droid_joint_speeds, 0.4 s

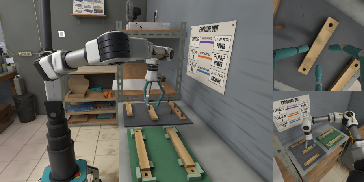R joints 119 48 -115 94 -75 82 51, 549 -212 935, -1 0 -100, -99 16 1, 54, tips 0 -33 200, 29 17 200, -29 17 200. Torso joints 286. Base. Camera 229 -1053 1307, 25 92 -30, 96 -26 1

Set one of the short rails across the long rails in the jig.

[-0.02, 0.00, -0.01, 0.00, -0.01, -0.02, 0.01, 0.69, 0.000, 0.000, 0.000, 0.000, 0.000, 0.000, 0.000, 0.000, 0.000, 0.000, 0.000, 0.000, 0.000]
